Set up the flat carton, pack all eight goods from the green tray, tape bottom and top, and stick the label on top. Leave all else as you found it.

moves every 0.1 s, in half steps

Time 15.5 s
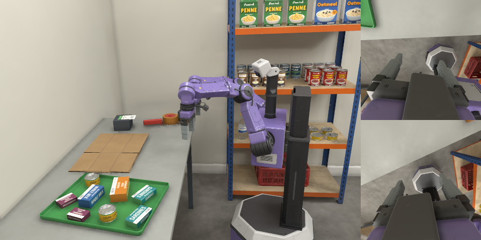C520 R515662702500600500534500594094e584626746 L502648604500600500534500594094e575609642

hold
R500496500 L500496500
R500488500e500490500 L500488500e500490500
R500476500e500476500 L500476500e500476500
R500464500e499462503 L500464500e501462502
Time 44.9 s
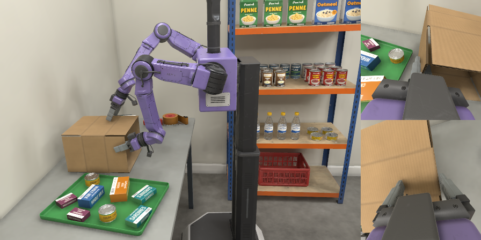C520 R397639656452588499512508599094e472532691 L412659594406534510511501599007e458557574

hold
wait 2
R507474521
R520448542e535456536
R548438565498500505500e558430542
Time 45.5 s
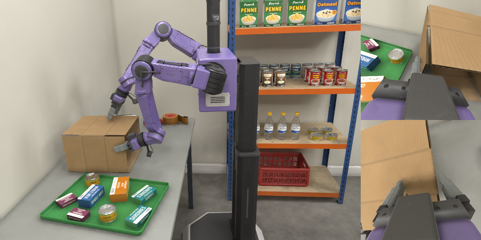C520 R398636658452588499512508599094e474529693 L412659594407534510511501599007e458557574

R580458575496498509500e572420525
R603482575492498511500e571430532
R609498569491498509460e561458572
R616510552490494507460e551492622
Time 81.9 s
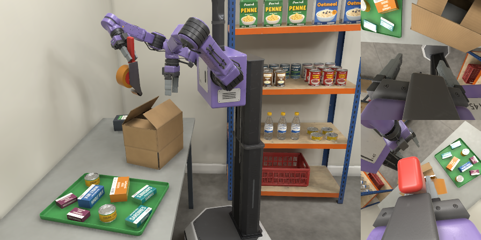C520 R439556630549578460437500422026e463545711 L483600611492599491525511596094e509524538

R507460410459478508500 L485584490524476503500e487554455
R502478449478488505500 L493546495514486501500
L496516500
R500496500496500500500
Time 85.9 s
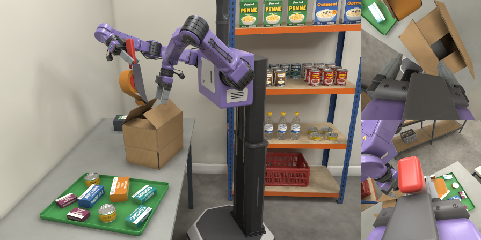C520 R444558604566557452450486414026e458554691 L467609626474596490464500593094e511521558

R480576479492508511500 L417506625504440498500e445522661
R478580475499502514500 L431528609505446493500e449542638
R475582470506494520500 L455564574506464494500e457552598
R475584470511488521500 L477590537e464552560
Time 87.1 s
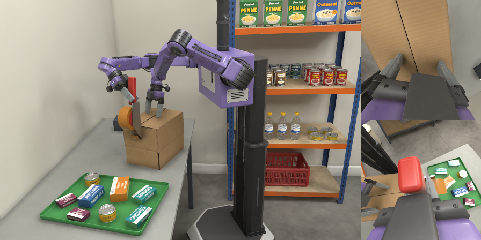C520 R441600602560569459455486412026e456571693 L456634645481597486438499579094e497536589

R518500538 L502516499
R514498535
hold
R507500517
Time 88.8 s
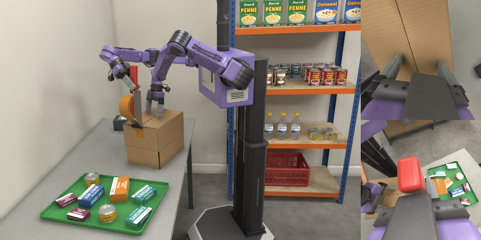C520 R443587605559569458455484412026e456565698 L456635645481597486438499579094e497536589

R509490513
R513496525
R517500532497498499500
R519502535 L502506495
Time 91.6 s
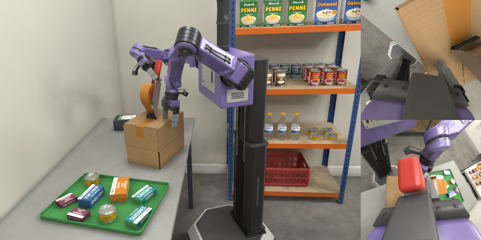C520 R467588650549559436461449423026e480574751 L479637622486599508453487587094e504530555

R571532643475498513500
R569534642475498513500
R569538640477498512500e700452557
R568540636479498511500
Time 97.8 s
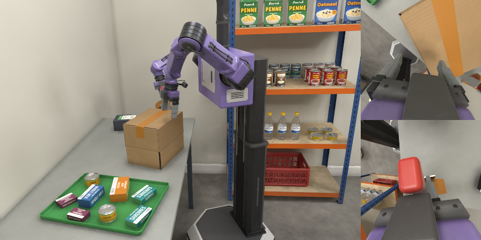C520 R468644738521595478402520495026e529553768 L479626622487599506453488587094e509526552

R477534530542556478500
R477534530542556478500
R479534529543556479500
R479534529543556479500
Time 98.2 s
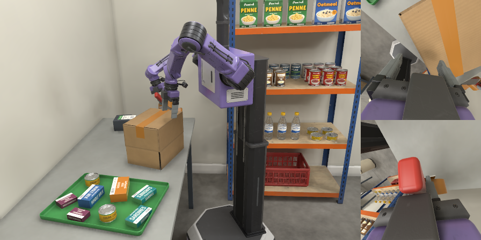C520 R464650743530595494411531533026e518558768 L479626622487599506453488587094e509526552

R479534529543556479500
R481534528542556478500
R482534525544556477500
R482532525544556477500
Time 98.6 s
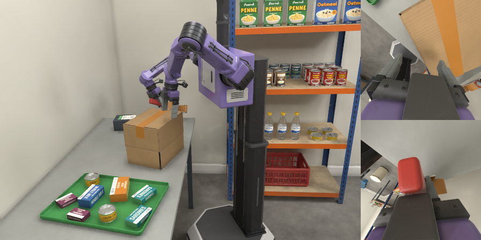C520 R461655747541591503429530563026e509568767 L479626622487599506453488587094e509526552

R481532524544556477500
R482532525544556477500
R481532524544556477500
R483530523542554478500
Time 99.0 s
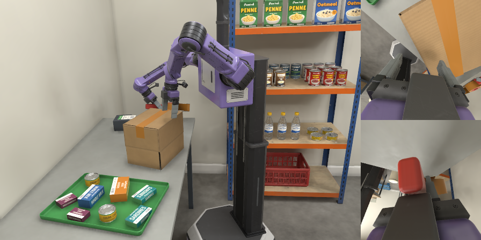C520 R458662752558581509463517591026e500581764 L479626622487599506453488587094e509526552

R483528520539548479500
R487518514528534485500e469550471
R493510508518520491500e483530482
R499502503
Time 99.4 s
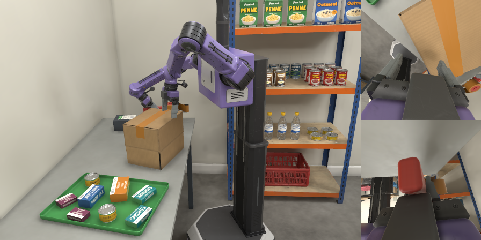C520 R455666755568573508486502599026e494590759 L478626622487599506453488587094e509526552

hold
hold
hold
hold
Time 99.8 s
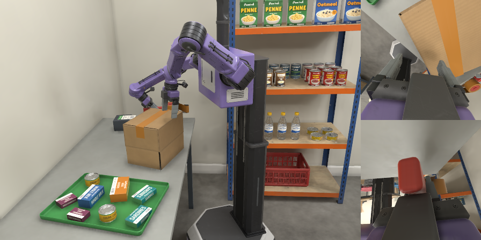C520 R455667755568573508487501599026e493590759 L479626622487599506453488587094e509526552

hold
hold
L499500498
hold
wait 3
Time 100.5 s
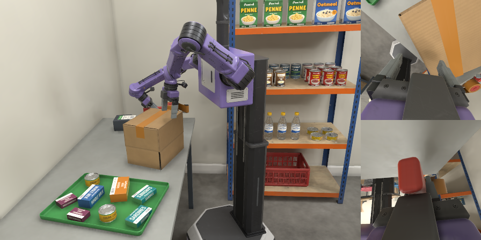C520 R455666755568573508487501599026e493590759 L478626622487599506453488587094e509526552

R502520499
R502544499
R502566499
R502568499
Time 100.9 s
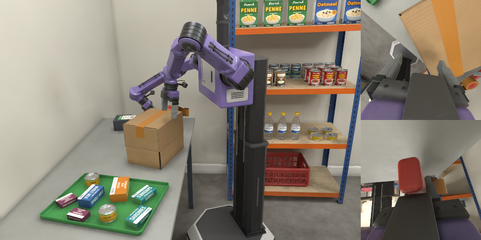C520 R455674755568573508487501599026e492593757 L478626622487599506453488587094e509526552

R502564499
R502558499
R502548499
R502540499e492534477
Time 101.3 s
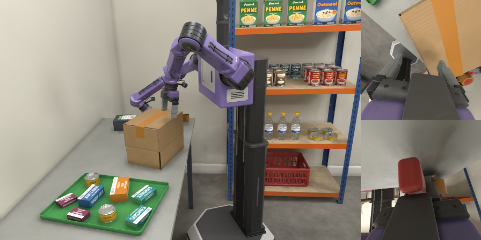C520 R455685755568573508487501599026e490599752 L478626622487599506453488587094e509526552

R500530500
R502522499
hold
R502506499504500498525
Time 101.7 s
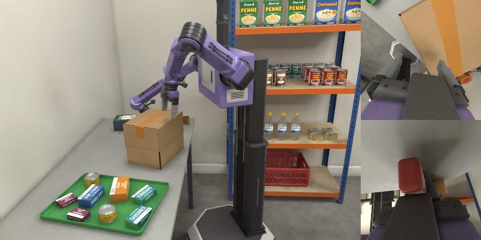C520 R456688755569572508488501599026e489603750 L478626622487599506453488587094e509526552

hold
hold
hold
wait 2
R486462496498500501500 L484492474510516502500
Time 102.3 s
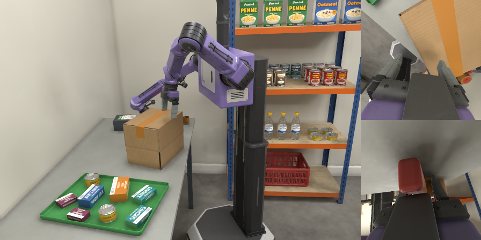C520 R455689755569572509487500599051e488604749 L478626622487599506453488587094e509526552

R473424487496498502500 L469488451520530503500
R468394460486490507500 L457484428528542506500
R475392427473482514500 L458484420530542509500
R489400397458474520500 L460484420528544510500
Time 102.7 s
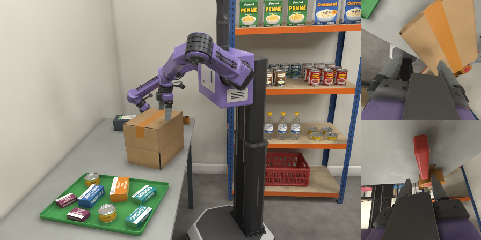C520 R451675750565575507483506598051e490595754 L472624613488597522471475593094e515536533

R500410380447470524540 L462484425527544513500e567592396
R505418373442466526540 L469488428526544515500
R505424373440466527525 L478490428524542519500
R502426376438466528500 L488494430522540525500
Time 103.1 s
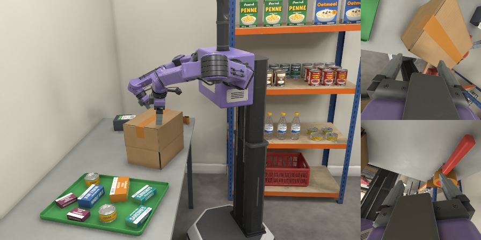C520 R451660730552585494461530587094e496585761 L467622600488591541498459591094e527551516

R502430384439466530500 L496496432520538530500
R500432394439466530500 L504500439518536534500
R498436402439466530500 L510500443517534536500
R496438407439468530500 L517502446514532540500
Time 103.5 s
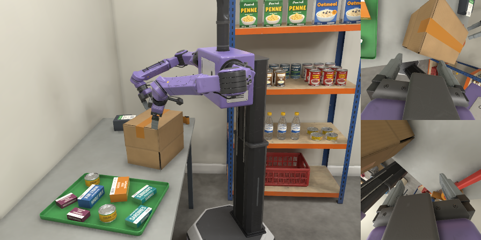C520 R451650713542588476441546566094e500578764 L466621590483583553522451584094e542561508

R496442412440468532500 L520504449515528542500
R495442414440468532500 L526506450514526544500
R496442416438468533500 L532508454513524545500
R497440418438468533500 L535508454512524548500
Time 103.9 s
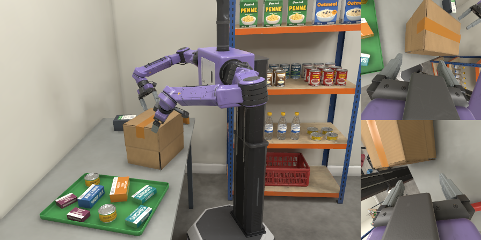C520 R450638696532581450420551531094e502575765 L470622580472571565551453573094e559570505

R497440418440468532500 L537508458512524548500
R498438415440470532500 L537510458512522548500
R499436408439470530500 L540510461512522548500
R503430399439470530500 L540510461512520548500
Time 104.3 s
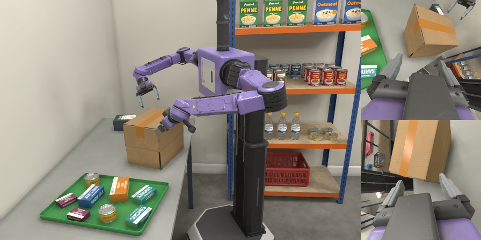C520 R449628681529565430408540498094e502575765 L477624573463556574571466562094e575575507

R506424388439470530500 L542508460512522548500
R511418376441470529500 L542508460512520548500
R513416366442472526500 L541508458512520548500
R514416364446474522500 L540508461513520545500
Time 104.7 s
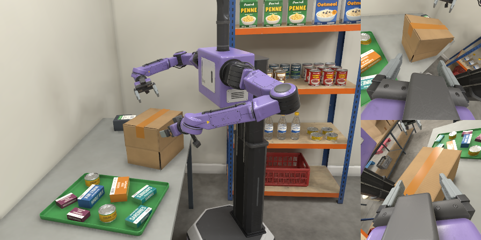C520 R451614661534543416406518471094e495581761 L484625566459539582585484550094e586579511

R514422373451478519500 L539508463511520542500e522512511
R510444409466486513500e453532462 L529504473508514532500e508504507
R506468447480492509500 L517504484e501500502
L507500496502504508500
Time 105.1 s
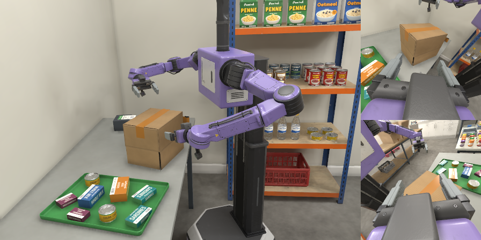C520 R452604643540527412409501459094e486588755 L489626560459526588591499542094e590580513

hold
R501500502
R500500500
hold
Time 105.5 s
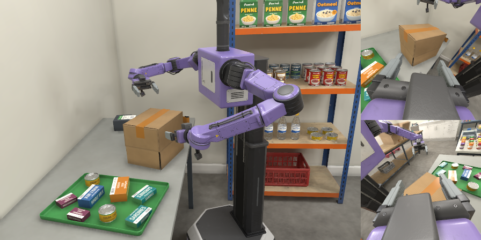C520 R453603643540526412409500458094e486588754 L490626560460525588591500541094e589580512

hold
B500500505
B500500513
B500500525
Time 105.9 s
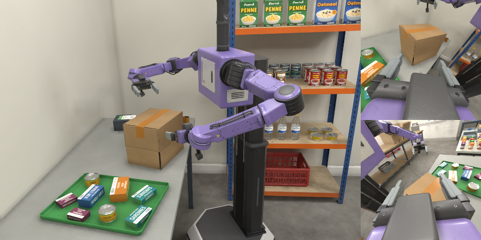C520 R452603642541526413410500457094e484588753 L491626560459526588591500542094e591580513

R501500497 B500500535
B500500545
L503500496 B500500553
B500500562
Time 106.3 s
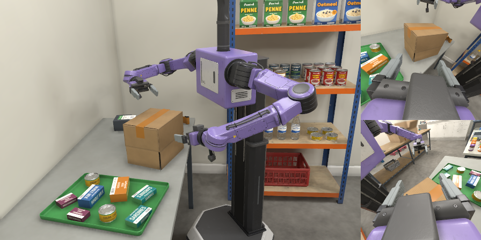C520 R453603629551526418415500447094e472588744 L501626552449526582585500552094e606580517

B500500569
R501500497 L502500499500498500500 B500500575
B500500580
B500500584
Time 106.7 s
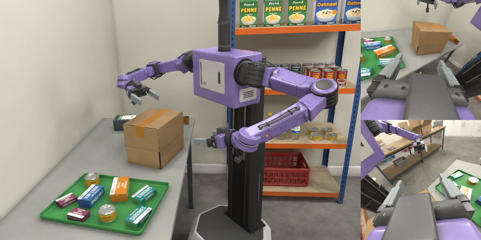C520 R458603607566526430428500431094e453588723 L521626541433526570572500569094e630580529

B500500587
B500500588
B500500588
B499500587
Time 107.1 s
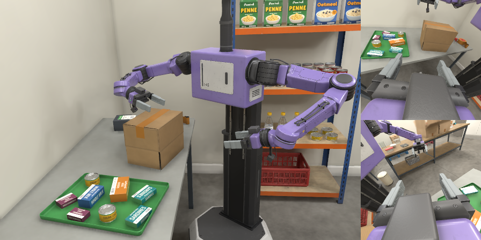C520 R470603583581526448446500416094e437588695 L546626535418526551553500585094e656580550

B499500585
B500500581
B500500576
B500500569
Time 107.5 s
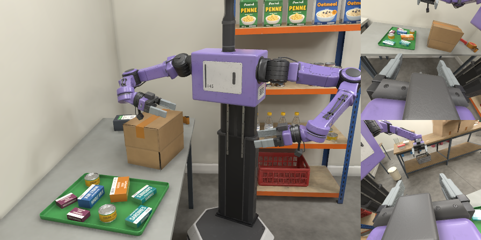C520 R486603564591526468467500406094e428588665 L571626534409525532533500595094e674580574

R498500501 B500500563
B500500555
L498500501 B500500546
R498500501 B500500536
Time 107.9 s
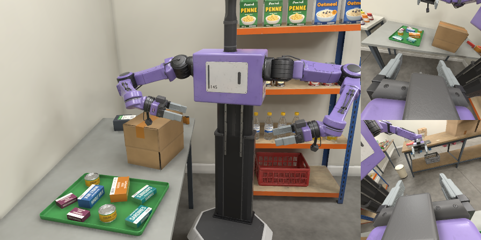C520 R499603553595526483482500402094e426588644 L588626537405525517517500599094e684580593

B500500526
L497500499 B500500516
R496500502 L496500500500502500500 B501500506
B510500501
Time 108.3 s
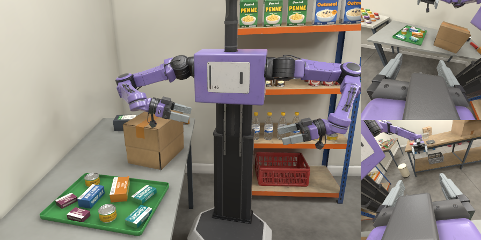C520 R504603550596526488488500401094e426588637 L593626539404525512512500599094e686580599

B524500499
B540500498
R497506486502500499500 L498504488 B551500497
B560500497
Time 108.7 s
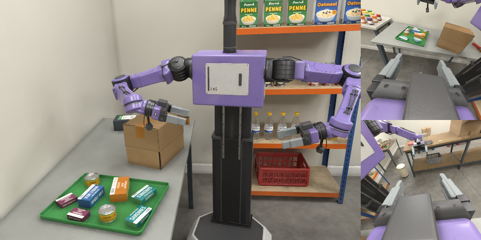C520 R499603538596526488487499401094e422588625 L589626526404525512513500599094e682580585

B564500498
B564500498
R500498504 B558500498
B548500499
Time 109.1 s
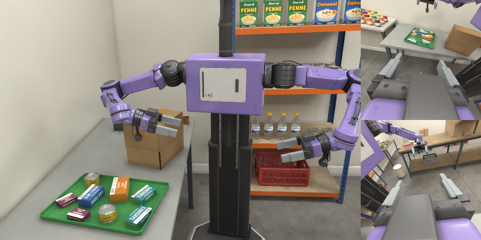C520 R491604513596526487487500401094e414588601 L581626501404526513513500599094e674580561

B535500499
B520500499
B507500498
B500500496
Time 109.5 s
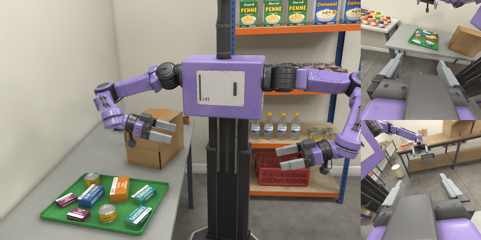C520 R488604504596526487486500401094e411588593 L577626491404526514514500599094e671580550

B499500490
R500500500 B500500483
B500500476
B500500470
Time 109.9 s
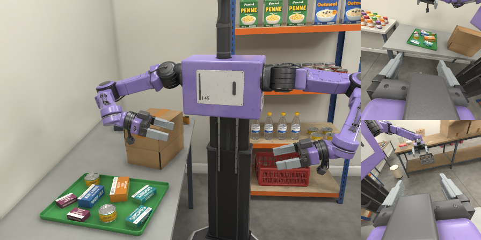C520 R484603507595526483482500402094e411588598 L573626491405525517518500598094e669580546

R498500501 B500500464
L499498503 B500500458
B500500452
R498500501 L497500499 B500500447
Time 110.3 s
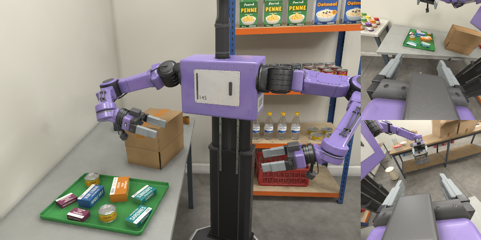C520 R475603515592526472471500404094e413588614 L561626489407525528529500596094e663580532

B500500442
B500500437
B500500432
B500500428
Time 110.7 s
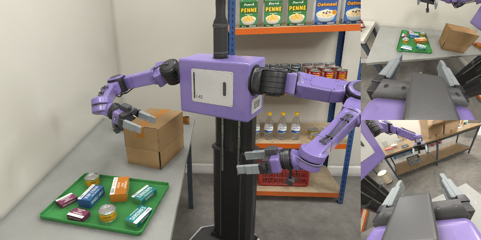C520 R462603529586526457455500411094e418588636 L542626488414525543545500589094e650580513

B500500424
B500500421
L498500501 B500500417
B500500415
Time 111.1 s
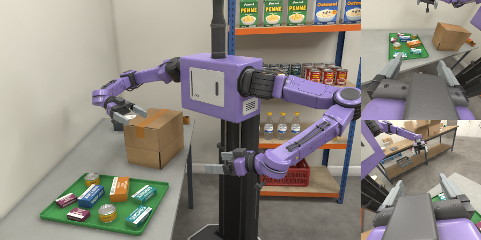C520 R449603549575526439437500422094e429588663 L519626491425525561563500577094e629580492

B500500412
R499500503 B500500410
B500500408
B500500407
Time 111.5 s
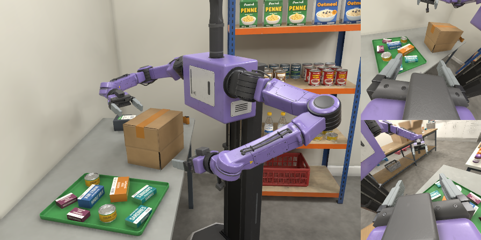C520 R440603574558526422420500440094e450588690 L494626501443525578580500559094e601580475

B501500407
B501500406
B500500406
B499500407
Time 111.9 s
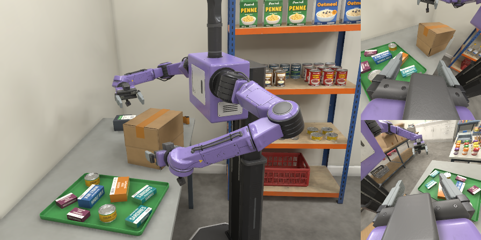C520 R438604603536526410407500463094e477588712 L471626518465525590593500537094e568580465

B500500408
B500500410
B500500411
B500500414
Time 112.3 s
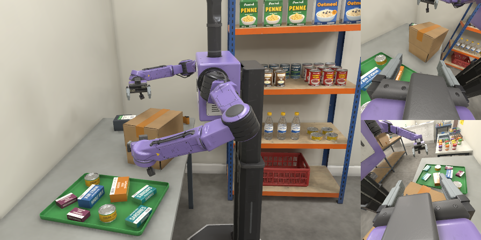C520 R443603629512526404401500488094e509588726 L454626540488525596599500512094e535580464

B500500416
B500500420
B500500423
B500500427
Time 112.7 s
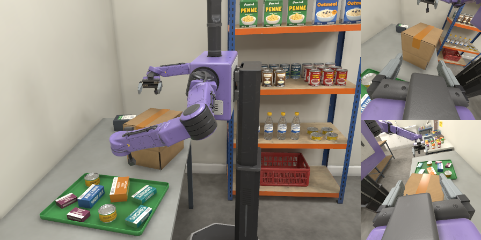C520 R454603652490526404401500510094e539588731 L444626562510525596599500489094e505580470

R499500498 B500500431
B500500436
B500500441
L499500498 B500500446
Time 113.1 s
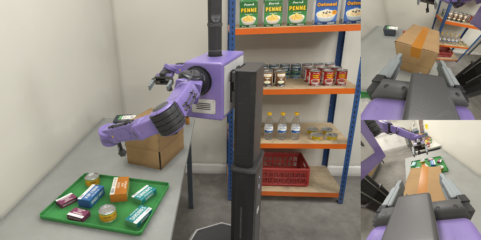C520 R465603668473526407404500528094e563588730 L439626581528525593596500471094e483580479

B500500452
B500500457
R499500498 B500500463
L501500497 B500500468
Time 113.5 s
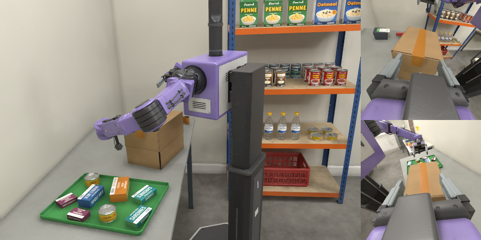C520 R475603677461526412408500540094e580588727 L438626594539525589592500460094e469580488

B500500475
B500500481
R499498498 B500500487
hold
